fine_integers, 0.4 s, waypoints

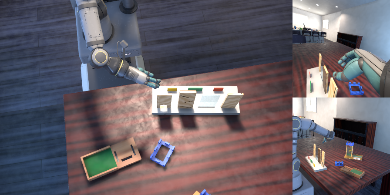R 443 203 306, -16 66 -73, 85 47 24, 29, tips 13 20 104, 18 61 105, 3 62 105. Base. Camera 975 129 1398, -39 3 -92, 15 99 -3
44250,20347,30630,-11990,-22480,-7490,2903,1303,2002,10394,1769,6090,10536,350,6241,10504,0,0,0

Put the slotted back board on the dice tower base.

45478,22243,29707,-6075,-26223,-7982,3102,1292,1721,10401,1772,6123,10538,350,6115,10495,14,5,-2
